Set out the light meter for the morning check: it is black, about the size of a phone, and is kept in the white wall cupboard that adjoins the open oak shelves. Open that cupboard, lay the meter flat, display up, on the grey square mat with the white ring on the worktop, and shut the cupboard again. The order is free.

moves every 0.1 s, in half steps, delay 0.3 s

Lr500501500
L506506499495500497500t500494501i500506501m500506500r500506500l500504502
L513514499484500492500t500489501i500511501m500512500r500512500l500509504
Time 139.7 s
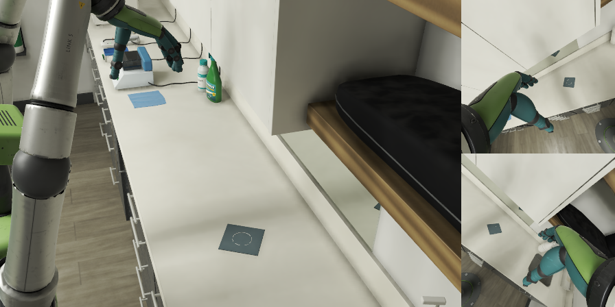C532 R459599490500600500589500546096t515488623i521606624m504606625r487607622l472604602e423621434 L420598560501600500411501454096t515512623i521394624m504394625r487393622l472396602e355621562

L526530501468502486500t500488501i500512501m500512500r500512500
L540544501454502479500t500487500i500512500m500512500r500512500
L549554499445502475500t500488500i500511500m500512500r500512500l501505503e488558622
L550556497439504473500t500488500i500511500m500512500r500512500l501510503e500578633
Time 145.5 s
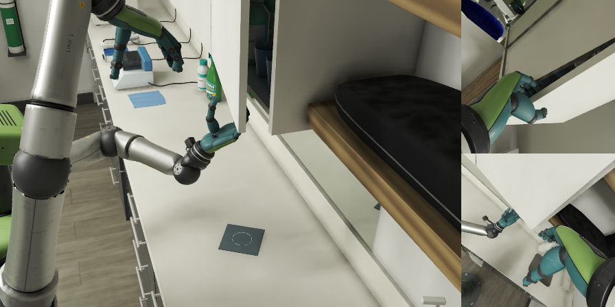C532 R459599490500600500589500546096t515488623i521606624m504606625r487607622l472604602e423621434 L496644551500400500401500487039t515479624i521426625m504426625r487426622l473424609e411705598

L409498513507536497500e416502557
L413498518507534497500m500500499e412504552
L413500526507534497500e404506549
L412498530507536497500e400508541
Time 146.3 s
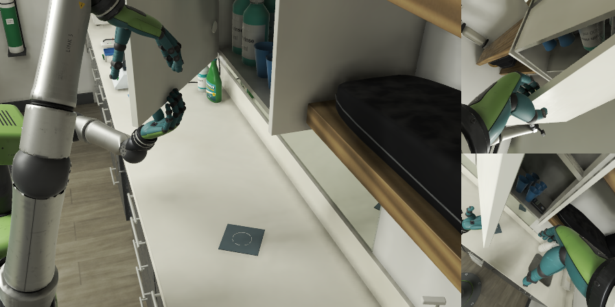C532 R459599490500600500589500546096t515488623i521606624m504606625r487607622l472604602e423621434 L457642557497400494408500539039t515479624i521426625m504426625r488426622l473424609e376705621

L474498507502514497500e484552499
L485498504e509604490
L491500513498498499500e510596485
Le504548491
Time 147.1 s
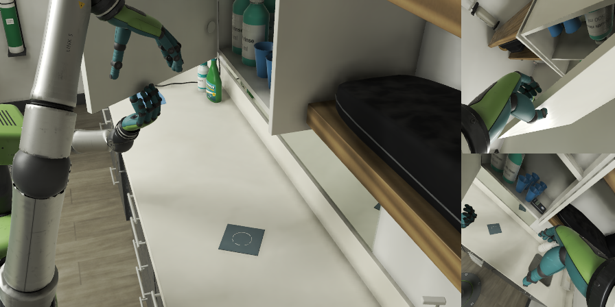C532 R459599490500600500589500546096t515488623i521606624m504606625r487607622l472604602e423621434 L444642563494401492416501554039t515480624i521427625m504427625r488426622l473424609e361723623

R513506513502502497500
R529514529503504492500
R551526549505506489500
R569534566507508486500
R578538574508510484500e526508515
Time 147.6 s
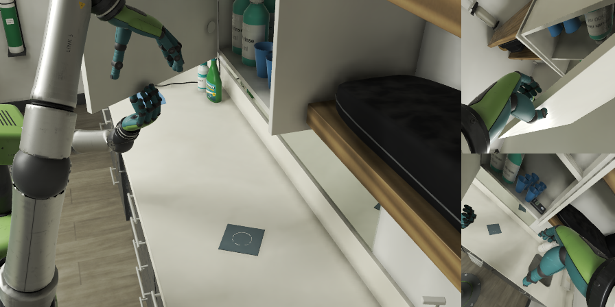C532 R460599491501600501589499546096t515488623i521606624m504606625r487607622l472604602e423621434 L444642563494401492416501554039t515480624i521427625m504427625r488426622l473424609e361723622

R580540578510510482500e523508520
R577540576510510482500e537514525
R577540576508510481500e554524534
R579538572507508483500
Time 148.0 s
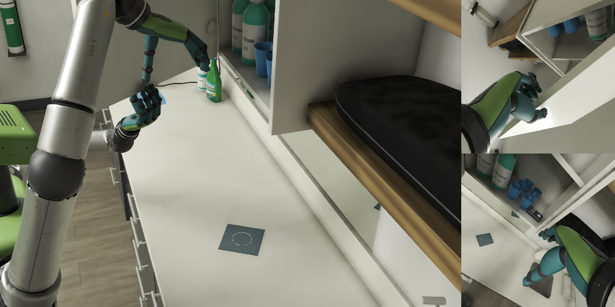C532 R474606505511599505591488540096t515488623i521606624m504606625r487607622l472604602e429623436 L444642563494401492416501554039t515480624i521427625m504427625r488426622l473424609e361723622

R578536567507506486500
R578534552507506490500
R581536540
R583534531502502497500
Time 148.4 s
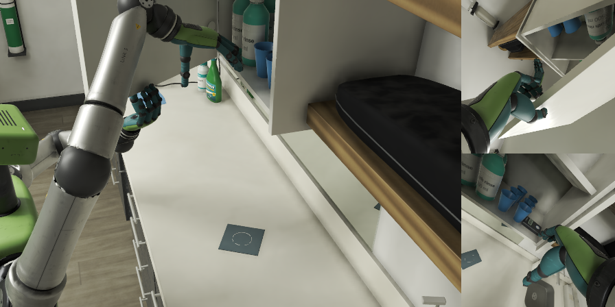C532 R491614521524597509591475533096t515488623i521606624m504606625r487607622l472604602e438627444 L444642563494401492416501554039t515480624i521427625m504427625r488426622l473424609e361723622

R579530526e525524541
R574530523e520526545
R565530522
R554528517
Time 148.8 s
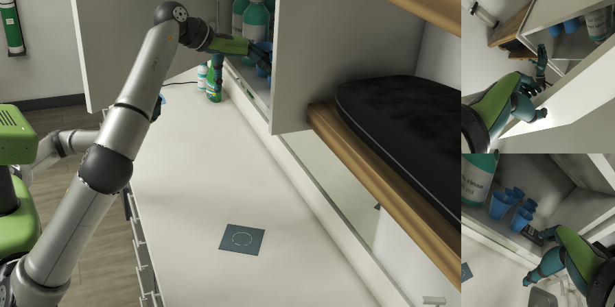C532 R509622531528595511591470529096t515488623i521606624m504606625r487607622l472604602e446632453 L444642563494401492416501554039t515480624i521427625m504427625r488426622l473424609e361723622

R537522513
R523516508
R512510503
R506504502
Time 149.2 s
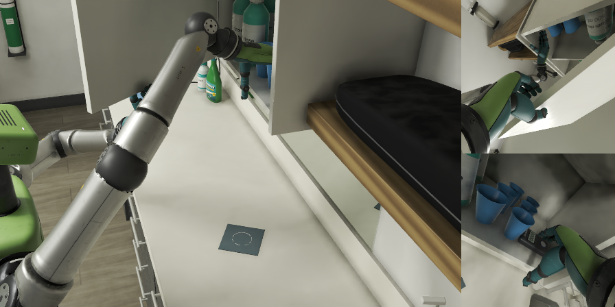C532 R523628536528595511591469529096t515488623i521606624m504606625r487607622l472604602e450638462 L444642563494401492416501554039t515480624i521427625m504427625r488426622l473424609e361723622

hold
hold
hold
hold
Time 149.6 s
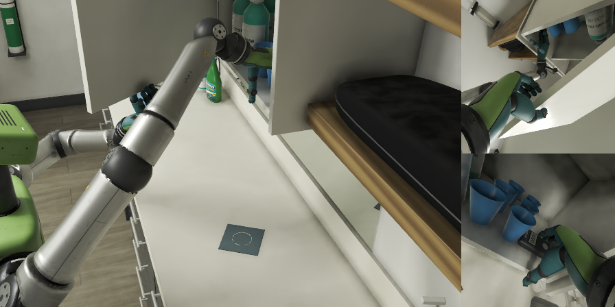C532 R527631537529595512591469529096t515488623i521606624m504606625r487607622l472604602e452640464 L444642563494401492416501554039t515480624i521427625m504427625r488426622l473424609e361723622

R500504500
R499510502
R499512502
R499512502
R499510502
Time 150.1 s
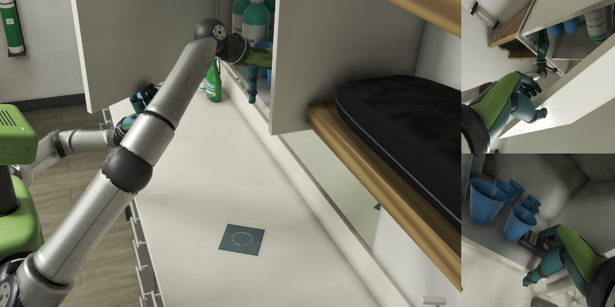C532 R527631537529595512590469529096t515488623i521606624m504606625r487607622l472604602e452640464 L444642563494401492416501554039t515480624i521427625m504427625r488426622l473424609e361723622

R500510500
R500512500
R500512500
R502512501
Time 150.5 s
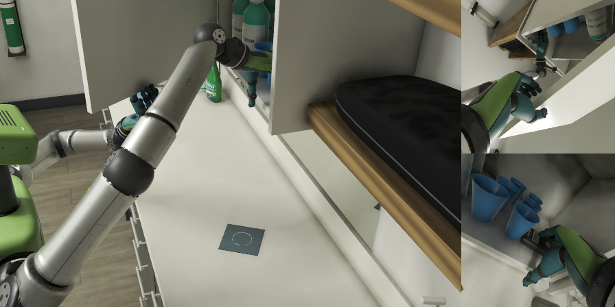C532 R526634538529595512590469529096t515488623i521606624m504606625r487607622l472604602e453640461 L444642563494401492416501554039t515480624i521427625m504427625r488426622l473424609e361723622

R500500500
R502498501
hold
hold
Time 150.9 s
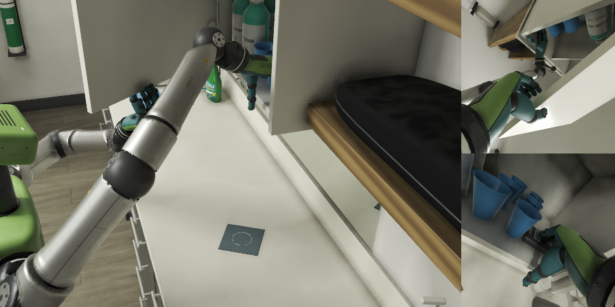C532 R526636538530595512590468529096t515488623i521606624m504607625r487607622l472604602e454640459 L444642563494401492416501554039t515480624i521427625m504427625r488426622l473424609e361723622

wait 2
R500504500
R498506499
R494508498
R486510496
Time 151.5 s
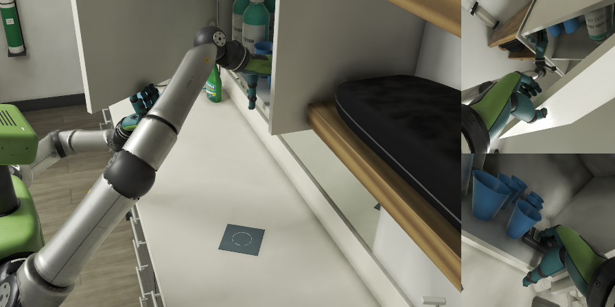C532 R526635538529595512590469529096t515488623i521606624m504607625r487607622l472604602e454640460 L444642563494401492416501554039t515480624i521427625m504427625r488426622l473424609e361723622

R472508491m500496501
R460506488m500493502
R458504487i500497501m500492502
R458504487m500491502
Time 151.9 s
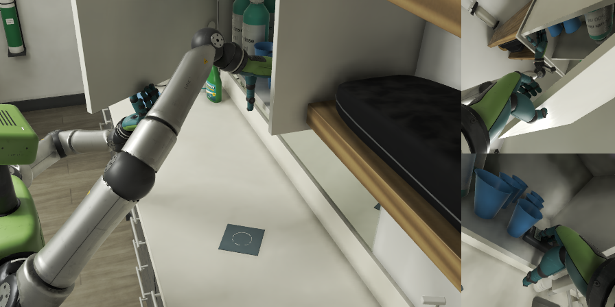C532 R525636537530595512590468529096t515488623i521608623m504611624r487607622l472604602e454639457 L444642563494401492416501554039t515480624i521427625m504427625r488426622l473424609e361723622

R458506487i500497501m500491502
R460504488i500497501m500490502e486486474
R471496490m500489502
R486486496i500497501m500489502
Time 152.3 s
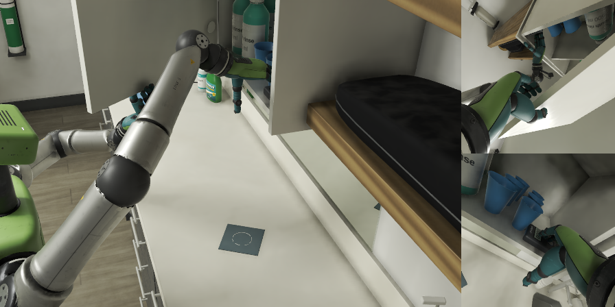C532 R517636534530595512590467529096t515488623i521607624m504611624r487607622l472604602e453636449 L444642563494401492416501554039t515480624i521427625m504427625r488426622l473424609e361723623

R506482502498498506500i500499500m500491501
R520484506498498506500i500501500m500499500
R535488509497498508500m500505499
R543490512499498509500m500507499
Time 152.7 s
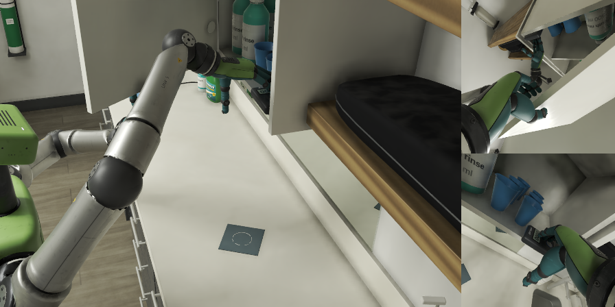C532 R511635532530595512590468529096t515488623i521604625m504602626r487607622l472604602e450634445 L444642563494401492416501554039t515480624i521427625m504427625r488426622l473424609e361723623

R546494514499498509500
R543498512497498508500
R529506507497498508500
R517516504497500508500
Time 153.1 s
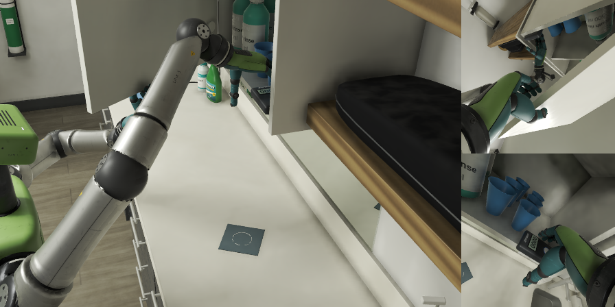C532 R517632534524597511591474531096t515488623i521606624m504604626r487607622l472604602e451637456 L444642563494401492416501554039t515480624i521427625m504427625r488426622l473424609e361723622

R509518501497500508500
R504516501498500506500
hold
hold
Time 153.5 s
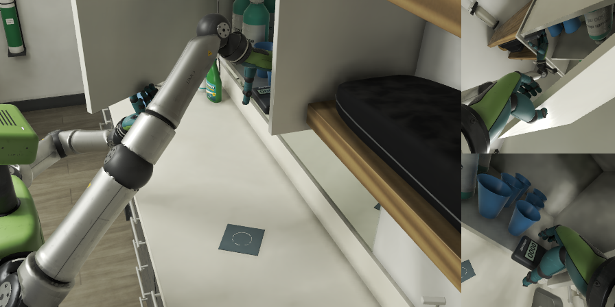C532 R524633536517598509593481533096t515488623i521606624m504606625r487607622l472604602e451642469 L444642563494401492416501554039t515480624i521427625m504427625r488426622l473424609e361723622

hold
hold
R498500499t500503501i500498501m500497500r500497500l500498501
R498500499500502500500t500505501i500495501m500495500r500495500l500497502
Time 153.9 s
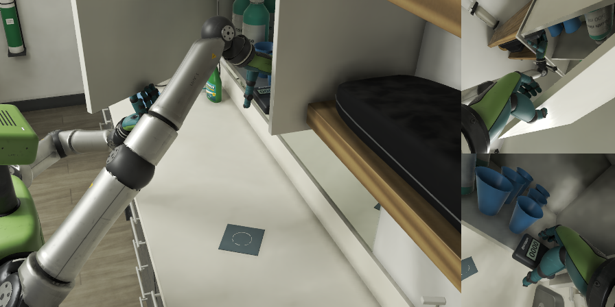C532 R524635536514599508593484533096t515488623i521605624m504606625r487607622l472604602e452643471 L444642563494401492416501554039t515480624i521427625m504427625r488426622l473424609e361723622

R498500499499502502500m500495500r500495500
R497500501t500505500i500494500m500495500r500495500
R496500499499502502500t500506500i500495500m500495500r500495500l500497502
Rt500506500i500495500m500495500r500495500l500496502
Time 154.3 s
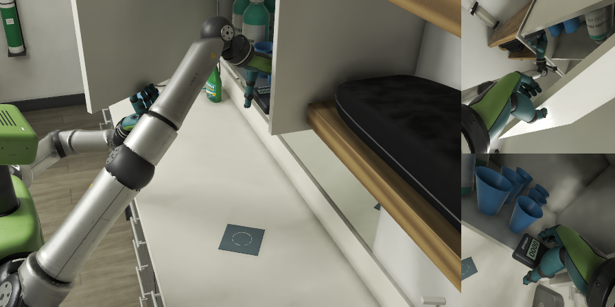C532 R524635536514599508593484532095t515492624i521601625m504602625r488603622l472602603e452643470 L444642563494401492416501554039t515480624i521427625m504427625r488426622l473424609e361723622

R498500499t500506500i500495500m500495500r500495500
R498500499502502501500t500506500i500495500m500495500r500495500l500498501
R497498498501502503500t500506500i500495500m500495500r500495500l500498501
R497498498499502502500t500506500i500501500m500495500r500495500
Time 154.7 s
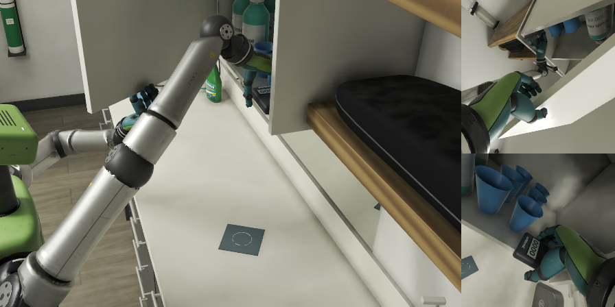C532 R523635536513599507594485531082t515499624i521595625m504596625r488597622l472598605e451643472 L444642563494401492416501554039t515480624i521427625m504427625r488426622l473424609e361723622

Rt500506500i500502500m500495500r500495500l501497501
Rt500505500i500502500m500495500r500495500l501496502
Rt500505500i500497500m500499500r500499500l500495502
Rt500516500i500491501m500497500r500498500l500494502
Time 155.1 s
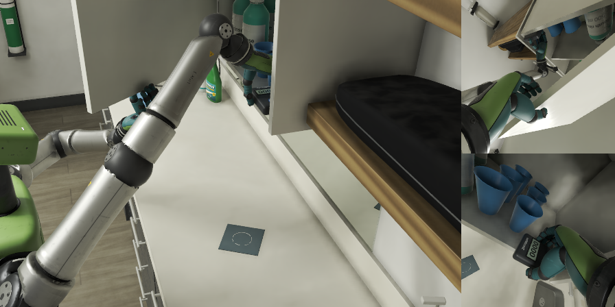C532 R522635536512599507594486530070t515506624i521592625m504590625r488591621l472596607e451643472 L444642563494401492416501554039t515480624i521427625m504427625r488426622l473424609e361723622

Rt501527497i500486500m500494499r500497500
Rt501530496i500486500m500492499r500496500
Rt500530495i499485499m500490499r500495500l500499500
Rl500498500
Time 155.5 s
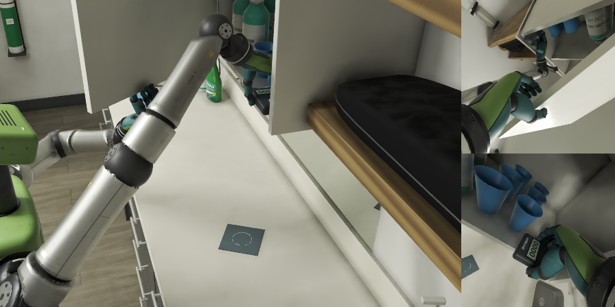C532 R523635535512599507594486530066t516508624i521590626m504590625r488590621l472589609e451643472 L444642563494401492416501554039t515480624i521427625m504427625r488426622l473424609e361723622

R497500501
R494498498i500485500
R488494497
R474492492
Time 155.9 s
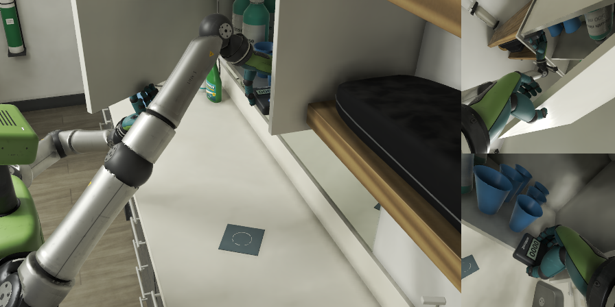C532 R522635535512599507594486530065t516510625i520589625m504589625r487589621l473586609e451643472 L444642563494401492416501554039t515480624i521427625m504427625r488426622l473424609e361723622

R454490486e498470436
R435494475e492464415
R420500472e488466410
R415508472e488474415
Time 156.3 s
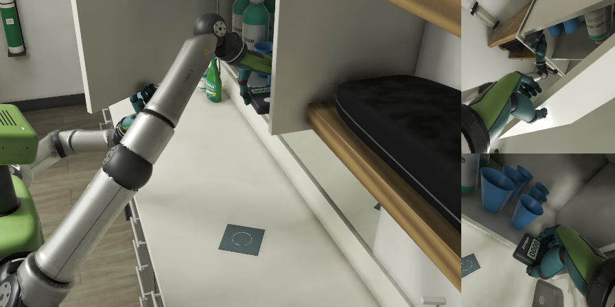C532 R518634534512599507594486530065t516510625i521589625m504589625r487589621l473586609e451641467 L444642563494401492416501554039t515480624i521427625m504427625r488426622l473424609e361723622

R420520472e489482423
R445550475501500503500e501496426
R468582476e515510428
R488606478t499529495m501490499r501495500e525522435
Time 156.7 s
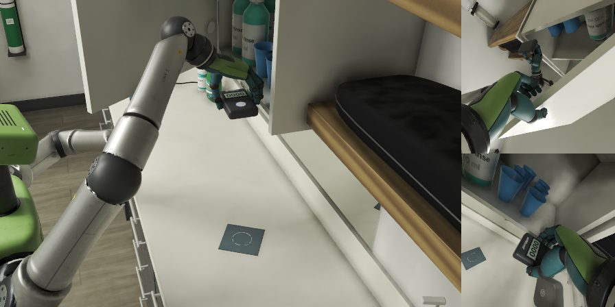C532 R501635528513599507594485530065t516510625i521589625m504589625r487589621l473586609e449634448 L444642563494401492416501554039t515480624i521427625m504427625r488426622l473424609e361723623

R497618479e529528442
R500624478e530530448
R502624482e529532457
R504622493499494502500e531534472
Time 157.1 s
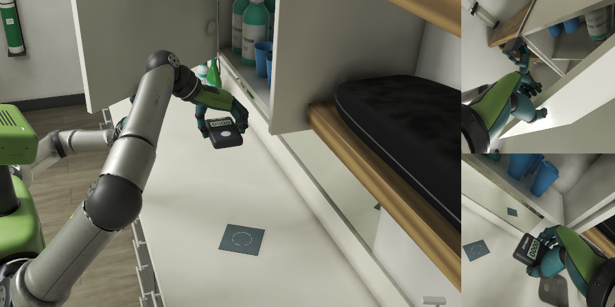C532 R495654523513599508594486530065t516510625i521589625m504589625r487589621l473586609e452635432 L444642563494401492416501554039t515480624i521427625m504427625r488426622l473424609e361723623

R508622506499490502500e533534486
R514622519500486500500e538538501
R519618529500482500500e540540512 L501500498
R520620535500480500500e542544521 L509500494500498500500
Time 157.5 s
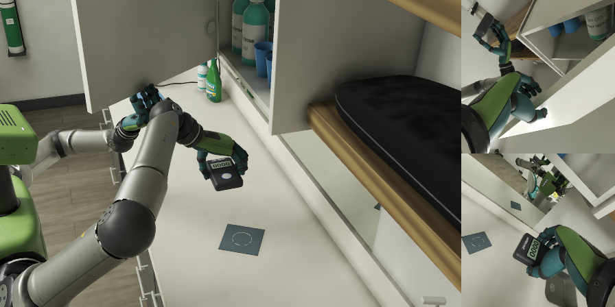C532 R496681520512599508594486532065t515509625i521589625m504589625r488589621l473586609e458642423 L444642563494401492416501554039t515480624i521427625m504427625r488426622l473424609e361723623

R520620535500482500500e541546525 L519500489499494502500
R520620535500482500500e540548530 L539500478497486501500
R520620535500480500500e538552533 L558500467497480501500t501498500
R521622536500480500500e539558536 L574502461496474502500
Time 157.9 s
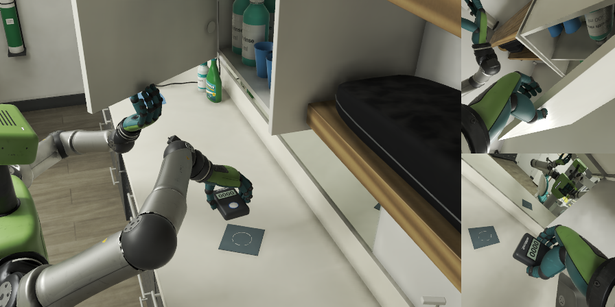C532 R499708527511599509589486544065t515509625i521589625m504589625r488589621l473586609e467651425 L445642563494401492415501553040t514481624i521427625m504427625r488426622l473424609e362723622

R521618536501480498500e538562537 L583502462495468504500t501496500
R520612538501480498500e534564540 L586500469494464506500
R520608542501478498500e530564542 L590500474492464504500t500499500
R518586553501474498500e521554548 L593500480493464503500
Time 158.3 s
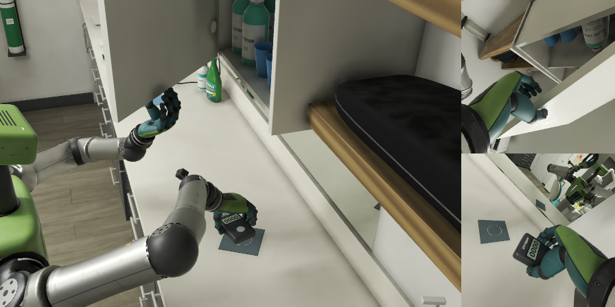C532 R503734535509599510581487557065t515509625i521589625m504589625r488589621l473586609e475662432 L459642556496400494408502538040t515481625i521427625m504427625r488426622l473424609e378726617

R512560564501470498500 L594502486493462503500
R509536573501466498500 L591504494494464501500e572488443
R507526579500464500500 L588506499497466501500e561486445
R507520582500464500500e502542562 L579510505499470502500e551492450
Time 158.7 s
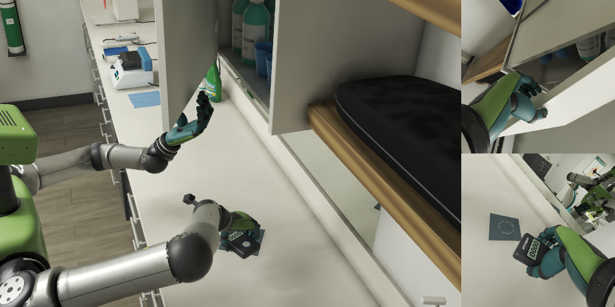C532 R507755545507599512570487571065t515509625i521589625m504589625r488589621l473586609e481675441 L479642551499400499401501512039t515480625i521427625m504427625r488426622l473424609e398724607

R508518585501464498500e505562557 L569514508499472502500e541496453
R509520583501464498500 L559514509499476502500e533496462
R507520582501464498500 L549512509499480502500e527494467
R509524573501470498500 L540508512500484500500
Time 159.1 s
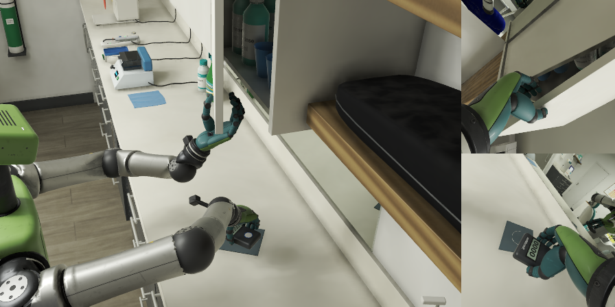C532 R507762562503599513549488586065t515509625i521589625m504589625r488589621l473586609e482683455 L497644551499400500401501487038t515480625i521427625m504427625r488426622l473424609e412722595

R509532562503476499500 L537504510500488500500
R509542544503484499500 L529500507499490502500
R510550528 L522500507499490502500
R512548518501498498500 L516498506
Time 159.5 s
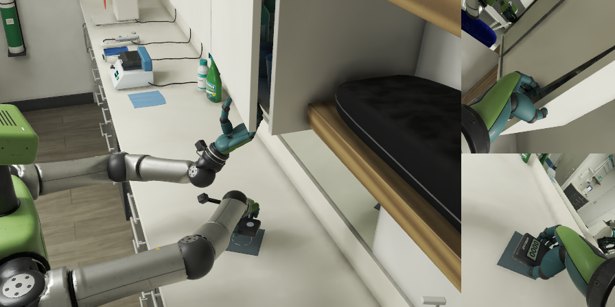C532 R509767578500599513526487596065t515509625i521589625m504589625r488589621l473586609e481700468 L507646553499400500404501473038t515480625i521427625m504427625r488426622l473424609e418721587

R510546514 L509498504500496500500
R508534510 L503498502
R503520507
R503510502
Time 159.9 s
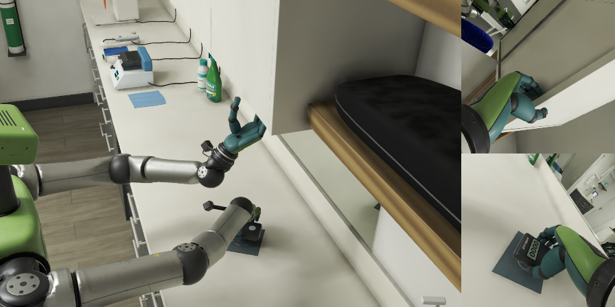C532 R511778584500599514521487597065t515509625i521589625m504589625r488589621l473586609e477714477 L512646555499400501405501468038t515480625i521427625m504427625r488426622l473424609e421720583

Li500499500m500499500
L500500500
hold
hold
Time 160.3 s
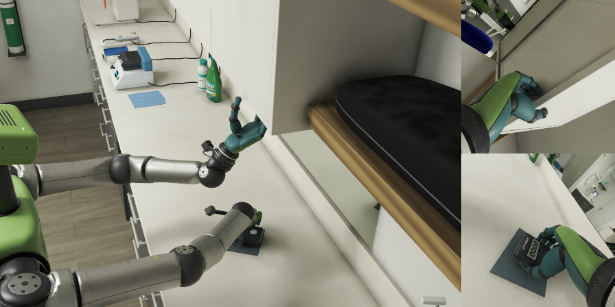C532 R512782585500599514521486597065t515509625i521589625m504589625r488589621l473586609e475719480 L512646555499400501406500467038t515480625i521427625m504427625r488426622l473424609e421720582

R497502498
R492504497
R492506497
R495508497
R495510497
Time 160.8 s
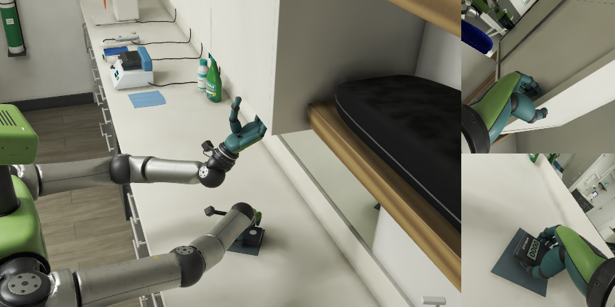C532 R511783585500599514521486597065t515509625i521589625m504589625r488589621l473586609e475719479 L512646555499400501406501467038t515480625i521427625m504426625r488426622l473424609e421720582

R495510497
R500498500
R500498500
R500500500
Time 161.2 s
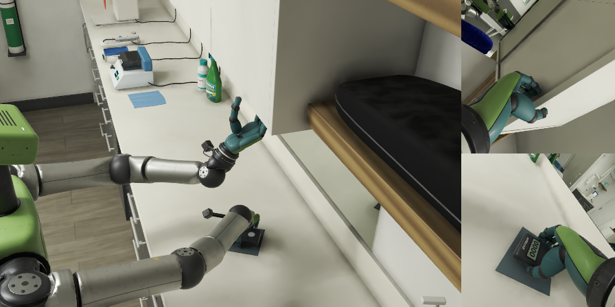C532 R510784584500599514521486597065t515510625i521589625m504589625r488590621l473586609e475719478 L512646555499400501406501467039t515480625i521427625m504426625r488426622l473424609e421720582

hold
hold
hold
Rt500528495 L500502500t500501500r500499500l500499500
Rt500513499i500493500m500495500r500498500 L500508500t500506500i500494500m500494500r500494500l500494500
